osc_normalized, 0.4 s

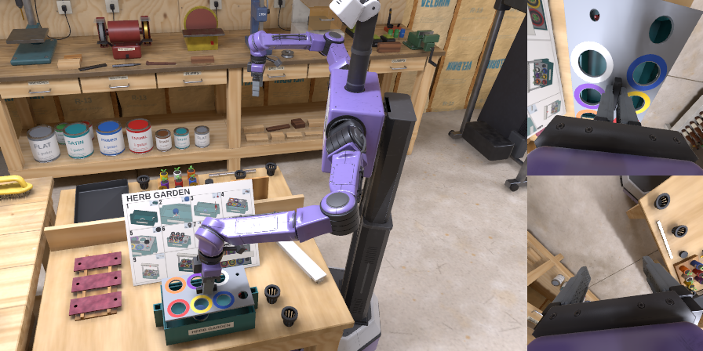R 430 -384 313, 0 0 -100, 0 100 0, 94. L 425 583 127, 10 4 -99, -38 92 0, 11. Base. Camera 187 1414 1152, 9 -81 -59, -99 -14 4

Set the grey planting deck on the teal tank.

[0.000, 0.000, 0.000, 0.000, 0.000, 0.000, -1.00, 0.000, 0.000, -0.028, 0.000, 0.000, 0.000, 0.86, 0.000, 0.000, 0.000]
